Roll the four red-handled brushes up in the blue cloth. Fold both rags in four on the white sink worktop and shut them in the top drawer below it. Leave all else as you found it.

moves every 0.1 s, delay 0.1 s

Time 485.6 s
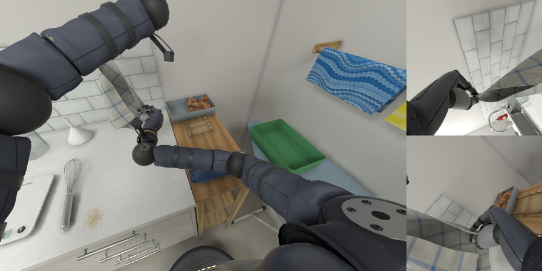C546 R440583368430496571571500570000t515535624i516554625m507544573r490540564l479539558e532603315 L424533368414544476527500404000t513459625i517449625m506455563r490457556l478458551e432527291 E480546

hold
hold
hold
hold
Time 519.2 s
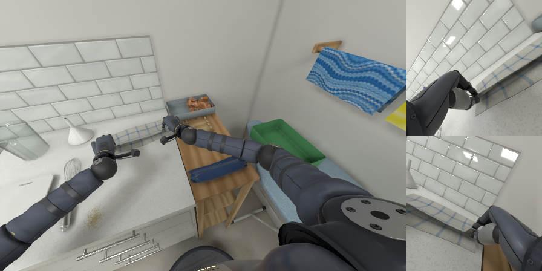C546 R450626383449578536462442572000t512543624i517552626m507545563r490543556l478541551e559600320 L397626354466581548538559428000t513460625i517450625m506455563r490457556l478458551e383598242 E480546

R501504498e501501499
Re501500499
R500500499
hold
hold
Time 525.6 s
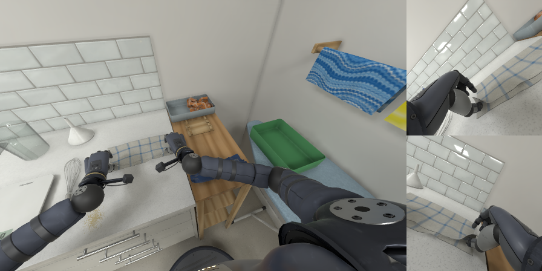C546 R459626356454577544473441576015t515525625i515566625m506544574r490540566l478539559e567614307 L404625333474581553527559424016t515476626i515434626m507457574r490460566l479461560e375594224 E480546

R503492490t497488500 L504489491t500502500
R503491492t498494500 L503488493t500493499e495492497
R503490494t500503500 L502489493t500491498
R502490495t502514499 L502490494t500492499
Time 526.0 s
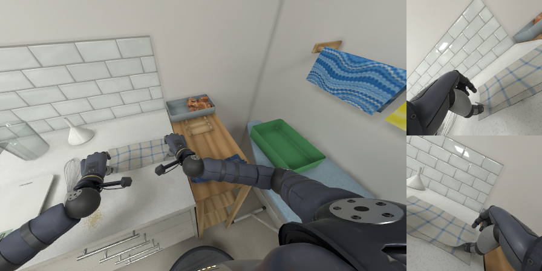C546 R460622351455578544472441576029t512511626i515566625m506544574r490540566l478539559e569614306 L406621329474581553527559424020t515480626i515434626m507457574r490460566l479461560e374592221 E480546

R501491495t503515498 L502492495
R501495497t502511498 L501495497
Rt501505499
R500500500
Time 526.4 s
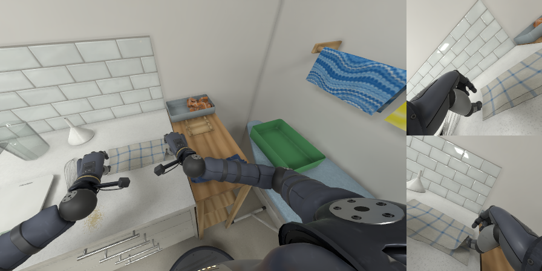C546 R461619349455578544472441576014t515526624i515566625m506544574r490540566l478539559e569613306 L406618327474581553527559424012t515473625i515434626m507457574r490460566l479461560e373590220 E480546

hold
R500500499t500495500i500506500 L500500501500501500500t500503500i500497500
R503501496t500491500i500509500 L500498501499504500500t500506500i500493500
R506501493 L499496502497508499500i500494500
R508500492e508498499 L499495502496510499500
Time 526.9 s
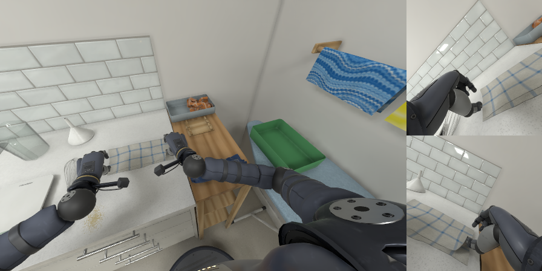C546 R461619349455578544472441576020t515523624i515571625m506544574r490540566l478539559e570614306 L406618327475581553525558423016t515475625i515431626m507457574r490460566l479461560e372589220 E480546

R508499492 L498495502496510499500
R509499494 L499496503496511499500
R510499494 L498496503496512499500
R511498496499499500500 L498496503495513499500
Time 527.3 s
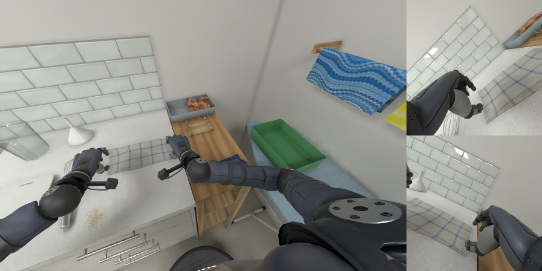C546 R465619345455578544472441576026t515518624i515575625m506544574r490540566l478539559e574613305 L406616328485585551512552416021t515478625i515428626m507457574r490460566l479461560e369581217 E480546

R512496498498497500500 L499495503494514499500
R513494500497496499500 L498494504494514498500
R514492502497496499500 L498494504494515498500
R514491503497496500500 L498495505494516499500
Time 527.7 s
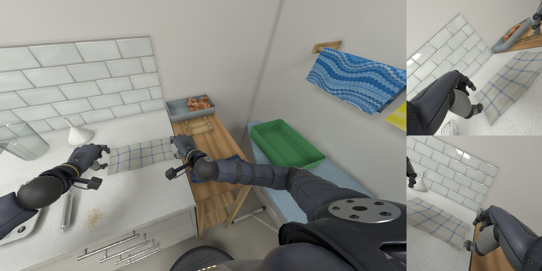C546 R470617345454579540469443576026t515518624i515575625m506544574r490540566l478539559e580610305 L406614329495589546497546411021t515478625i515428626m507457574r490460566l479461560e367575216 E480546

R515490504497496500500 L498496505494516500500
R516490505497495500500 L498497506494517501500
R517490506497495499500 L498499507493517502500
R516489507497495499500e522475506 L499500508493517503500
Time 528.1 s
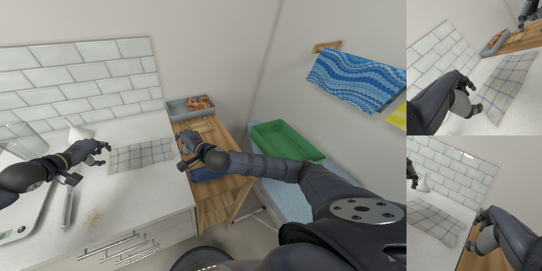C546 R476613346452581534464447577026t515518624i515575625m506544574r490540566l478539559e588604307 L405613331505593537476538411021t515478625i515428626m507457574r490460566l479461560e365566219 E480546

R514490508497495500500 L499501508493518503500
R512491509497494500500 L499501507493519502500
R511492511497493500500 L500501507493518502500
R510491513497493500500 L500501507494518503500
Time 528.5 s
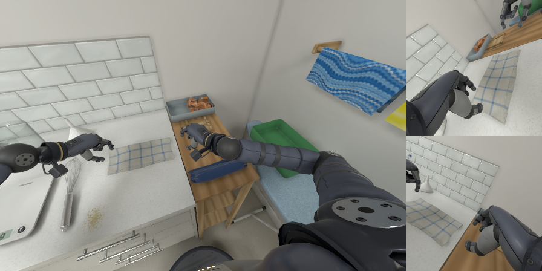C546 R482609349450583526458450576026t515518624i515575625m506544574r490540566l478539559e597594309 L404613334510596526452527417021t515478625i515428626m507457574r490460566l479461560e365563227 E480546

R509492513497494500500 L500501507494517503500
R509492512498494500500 L500501507494516503500
R508493512498494500500 L500501507494515503500e508499526
R507493511498495500500 L500504506495515503500e508497523
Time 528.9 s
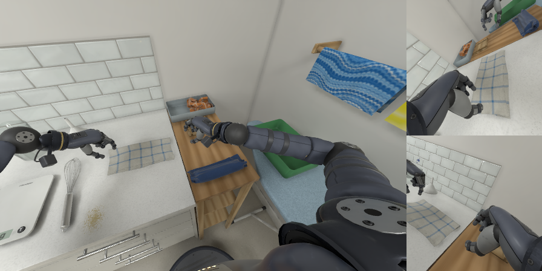C546 R486606354448583518450453573026t515518624i515575625m506544574r490540566l478539559e602585310 L404613337511598514431518430021t515478625i515428626m507457574r490460566l479461560e368565237 E480546

R507493511498495500500 L500506505496514504500e509500522
R506494510498495500500 L499508504497512504500
R506494510498495500500 L499510503497511505500
R506495508498496500500 L500510503497511505500
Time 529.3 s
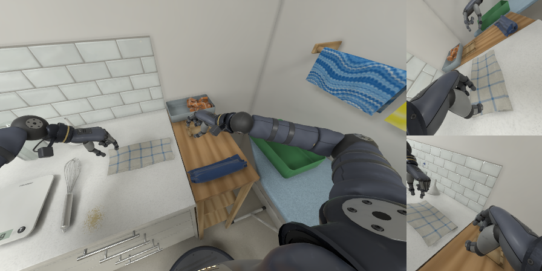C546 R489603358447584512445455571026t515518624i515575625m506544574r490540566l478539559e605578311 L404616339508600506418510444021t515478625i515428626m507457574r490460566l479461560e372565247 E480546

R506495508498496500500 L500508504498511504500
R506495508498496500500 L500508503498510504500
R505495508499497500500 L500508502498509504500
R502497504
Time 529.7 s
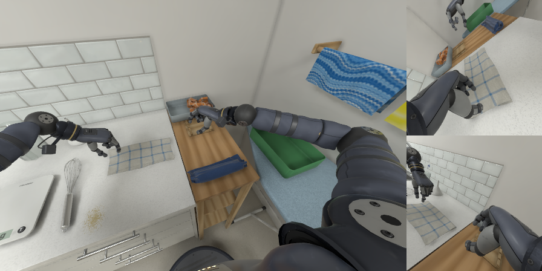C546 R492601362446584506441458568026t515518624i515575625m506544574r490540566l478539559e606572312 L403620340502600501409502458021t515478625i515428626m507457574r490460566l479461560e376566254 E480546

R501499501500499500500 L500501501500502501500
hold
hold
L501503499t501499500i500501500
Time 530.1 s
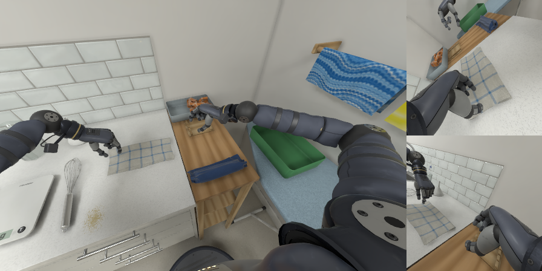C546 R492600363446584504439458567026t515518624i515575625m506544574r490540566l478539559e606571312 L403621341500600501407500463021t515478625i515428626m507457574r490460566l479461560e377566257 E480546

L502506499499501500500
L502508499499502500500i500501500
L503509500500503500500
L503509500500503500500
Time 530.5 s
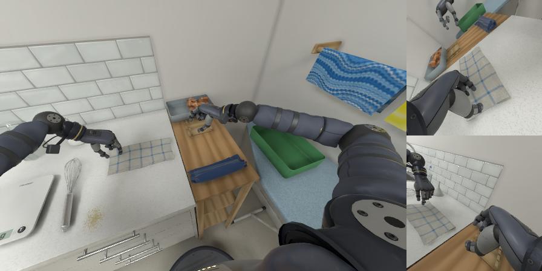C546 R492600363446584504439458567026t515518624i515575625m506544574r490540566l478539559e606571312 L404623340500600500407500464020t515478625i515428626m507457574r490460566l479461560e377567257 E480546

L503508500500503500500
L502508499500502500500
L502507499500502500500
hold
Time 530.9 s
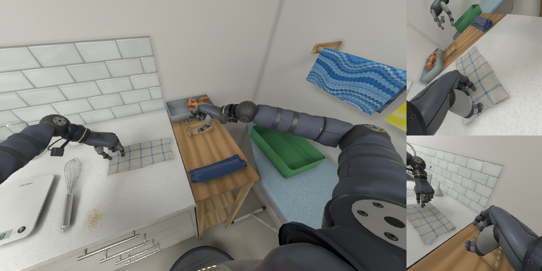C546 R492600363446584504439458567026t515518624i515575625m506544574r490540566l478539559e606571312 L405627340500600500405500468020t515478625i515429626m507457574r490460566l479461560e379569258 E480546

hold
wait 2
L500500500
L500501500
L500502500
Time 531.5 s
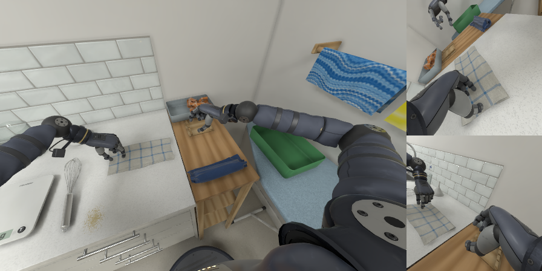C546 R492600363446584504439458567026t515518624i515575625m506544574r490540566l478539559e606571312 L405628340500600500405500469020t515478625i515429626m507457574r490460566l479461560e379570259 E480546

L500503500
L500503500
hold
L500502500
L500503500t499500499
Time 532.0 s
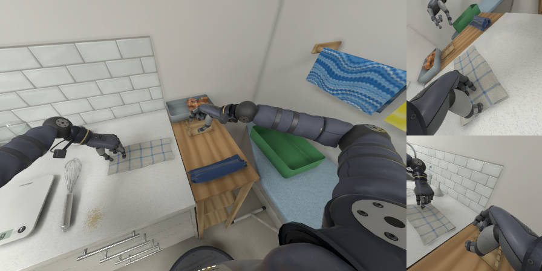C546 R492600363446584504439458567026t515518624i515575625m506544574r490540566l478539559e606571312 L405629341500600500405500469020t516478625i515429626m507457574r490460566l479461560e379570259 E480546

hold
L500503500
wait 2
L500503500t500496500i500505500
L501503500
L502504500i500506500
L502504500t500497501i500506500
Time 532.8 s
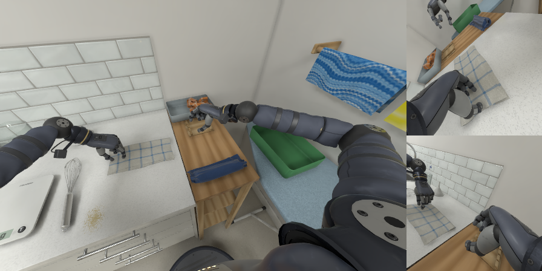C546 R492600363446584504439458567026t515518624i515575625m506544574r490540566l478539559e606571312 L406629341500600500405500469016t515475624i515432626m507457574r490460566l479461560e379570259 E480546

L502504500t500497501i500506500
Lt500496500i500506500
L502505501t500493500i501507500
L503505501i501507500
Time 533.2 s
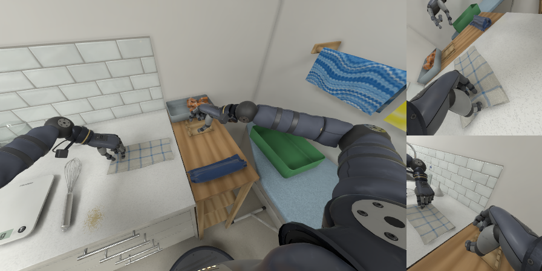C546 R492600363446584505439457567026t515518624i515575625m506544574r490540566l478539559e606571313 L406629341499600500405500469010t515473625i515439626m507457574r490460566l479461560e379570260 E480546

Lt500494500i501507500
L502505500t501493499i501507499
L502505500t500497499i501508498
L502505500t501495499i501506499
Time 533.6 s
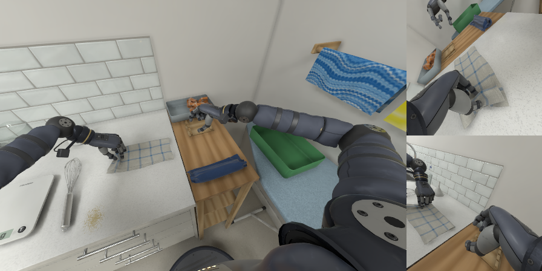C546 R492600363446584505439457567026t515518624i515575625m506544574r490540566l478539559e606571312 L407629341499600500405499469005t514470625i516444627m506457574r490460566l479461560e379570260 E480546

L503505500t501487496i502511496m500500499r500500499l500500499
L503505501t502479494i503516493m500500497r500500497l500500497
L503504501t503476491i504520490l501500497
L503504500m500500497r500500497
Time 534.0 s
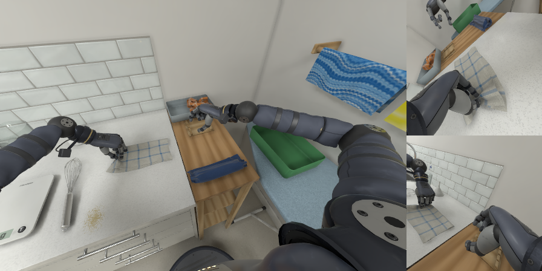C546 R492600363446584505439458567026t515518624i515575625m506544574r490540566l478539559e606571312 L408629342499600500405499469000t514465624i517450625m506457572r490460564l479461558e380570260 E480546

L502504500i504520490m500500497r500500497l501499497
Lm500500497
Lt504478491i504521490m500500497r500500497l500500498
Lm500500497r500500497l500500498
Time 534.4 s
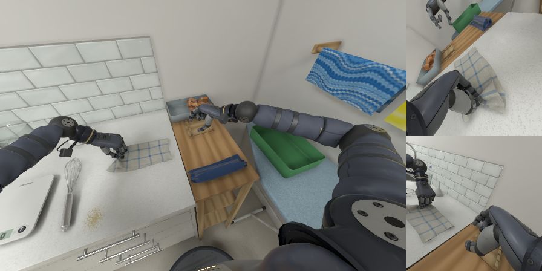C546 R492600363446584505439458567026t515518624i515575625m506544574r490540566l478539559e606571312 L409629342499600500405499469000t514465624i517450625m507457568r490460561l479460555e380571260 E480546

Lm500500497l500500498
Lt504477492m500500497r500499498l500499498
Lt504477491
Li504521490m500499498r500499499l500499499
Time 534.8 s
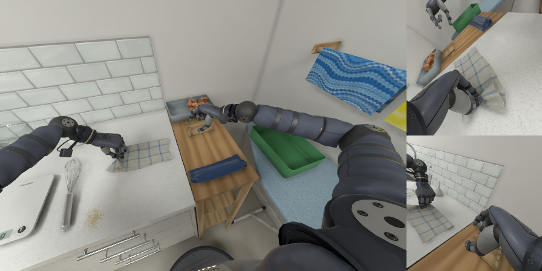C546 R492600363446584505439458567026t515518624i515575625m506544574r490540566l478539559e606571312 L409629342499600500405499469000t514465624i517451625m507457565r490460558l479460552e380571260 E480546

Lr499499499l500499499
L500499500t504476491m500499499
L500496500r500499499
L500493501500500499500r500498499
L501490500i504522490
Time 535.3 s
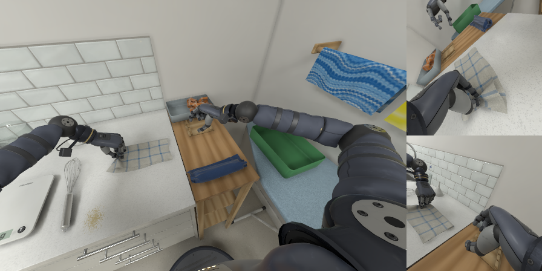C546 R492600363446584504439458567026t515518624i515575625m506544574r490540566l478539559e606571312 L409628341500600500405500469000t514465624i517451625m507455563r490458556l478459551e380570260 E480546

L501488500
L501488500t504475491i504522489
L501492500499500499500t504473490i504523488
L500497500
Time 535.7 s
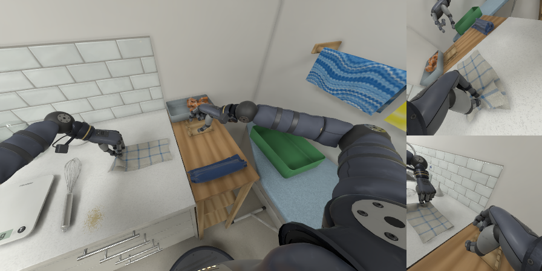C546 R492600363446584504439458567026t515518624i515575625m506544574r490540566l478539559e606571312 L409623342500600500405500469000t514465625i517451625m507455563r490457556l478459551e380568260 E480546

hold
hold
hold
L504495501
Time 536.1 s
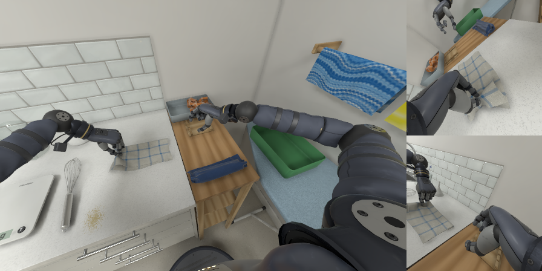C546 R492600363446584504439458567026t515518624i515575625m506544574r490540566l478539559e606571312 L409623342501600499405501469000t514465625i517450625m507455563r490457556l478459551e380568260 E480546

L507491502501500501500
L509488502
L509488501
L510487502
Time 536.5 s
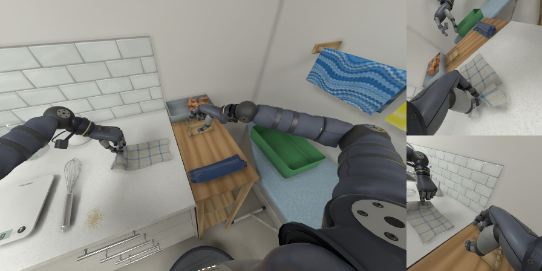C546 R492600363446584504439458567026t515518624i515575625m506544574r490540566l478539559e606571312 L412619342500600500405500469000t514465625i517450625m507455563r490457556l478459551e380567261 E480546

L512487503
L514488504500500501500
R500500500 L517490504500500502500e504492508
L520492504499501503500e506490510
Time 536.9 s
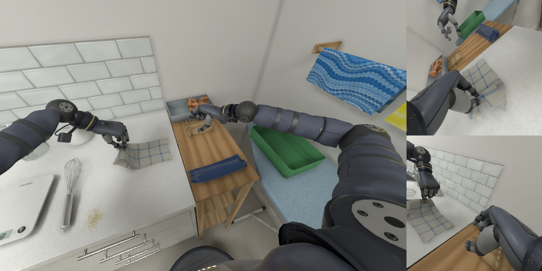C546 R492600363446584504439458567026t515518624i515575625m506544574r490540566l478539559e606571312 L418614344499600500405499469000t514465625i517450625m507455563r490457556l478459551e380565262 E480546

L522493505499500503500
L522494506499500503500
L523496506499500503500
L523499506499500504500
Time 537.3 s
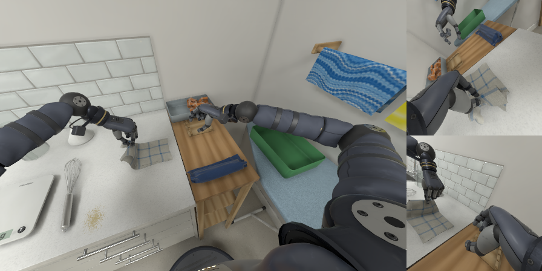C546 R492600363446584504439458567026t515518624i515575625m506544574r490540566l478539559e606571312 L427611346494600498405494470000t514465625i517450625m507455563r490457556l478459551e383562267 E480546

L524503505499500504500
L523505505499500503500
L522507505499500503500
L520508505500500503500
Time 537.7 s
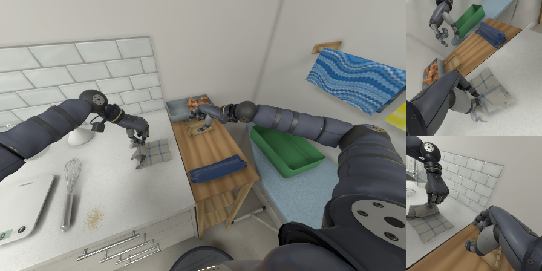C546 R492600363446584504439458567026t515518624i515575625m506544574r490540566l478539559e606571312 L438613349489599496405488470000t514465625i517451625m507455563r490457556l478459551e390561274 E480546

L518509505500500502500e511499510
L515511504
L512512503
L511512502
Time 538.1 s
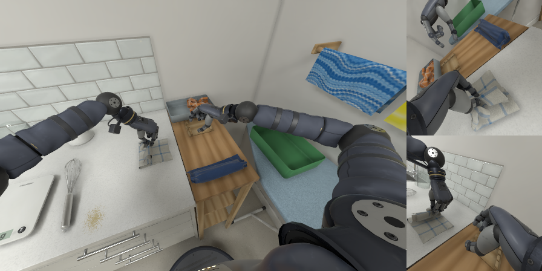C546 R492600363446584504439458567026t515518624i515575625m506544574r490540566l478539559e606571312 L444617351487599496406486470000t514465625i517451625m507455563r490457556l478459551e393561277 E480546

L510511502
L509511502
L508510502
L505506501
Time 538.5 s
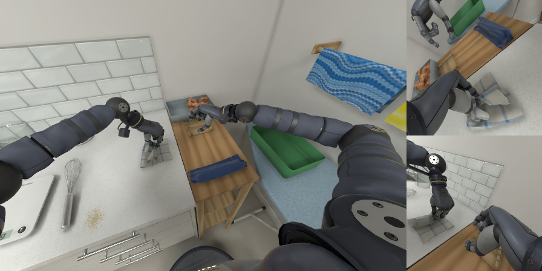C546 R492600363446584504439458567026t515518624i515575625m506544574r490540566l478539559e606571312 L448622352487599496406486470000t514465625i517451625m507455563r490457556l478459551e396564278 E480546

hold
hold
hold
hold
hold
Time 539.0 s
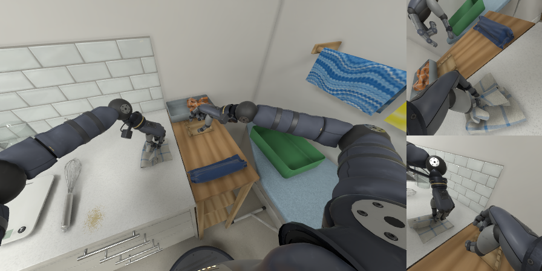C546 R492600363446584504439458567026t515518624i515575625m506544574r490540566l478539559e606571312 L449623352487599496406486470000t514465625i517451625m507455563r490457556l478459551e397565279 E480546

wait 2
L499502500500500498500
L498504500501500496500
L497506500502500494500
L497506500502500494500
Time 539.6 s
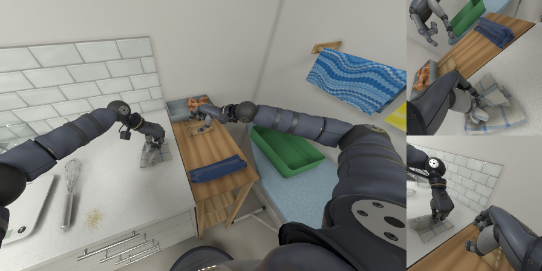C546 R492600363446584504439458567026t515518624i515575625m506544574r490540566l478539559e606571312 L449624352492600498405492470000t514465625i517451625m507455563r490457556l478459551e396567278 E480546

L497506499502500494500
L498505500502500494500
hold
hold
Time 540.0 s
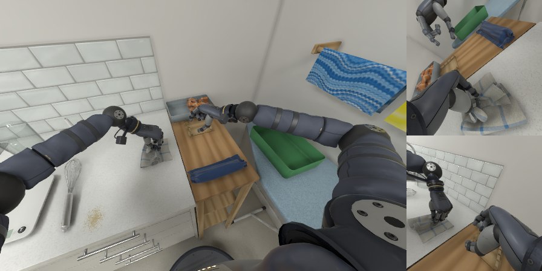C546 R492600363446584504439458567026t515518624i515575625m506544574r490540566l478539559e606571312 L448627352499600500405499470000t514465625i517450625m507455563r490457556l478459551e394571276 E480546

hold
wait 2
L501501500500499499500t504475491i504522489
L501501501500499498500t502486495i501510495m500501504r500502502l500501501
L502501501500500498500t502501499i499492500m500500507r500501505l501502505
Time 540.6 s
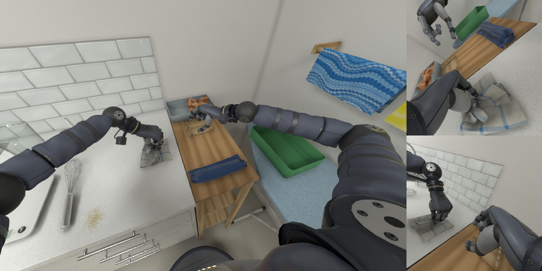C546 R492600363446584504439458567026t515518624i515575625m506544574r490540566l478539559e606571312 L448627352500600500405500469000t514464625i517450625m507455563r490457556l478459551e394571275 E480546

L502500501501500497500t501509500i498483500m500501510r500502509l501502508
L503500501501500497500t501511500i498482500m500502505
L503500501502500496500i499488500m500501504
L503500501502500496500i500497500m500499502r500500502
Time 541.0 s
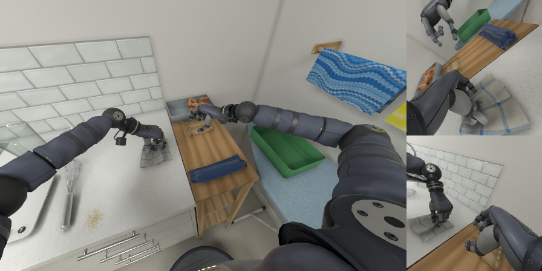C546 R492600363446584504439458567026t515518624i515575625m506544574r490540566l478539559e606571312 L449627353504600501405505469012t515472624i515433625m507457572r490460565l479461559e394573275 E480546

L503500500501500496500t501500500m500499501
L503500500501500497500m500499501
hold
hold
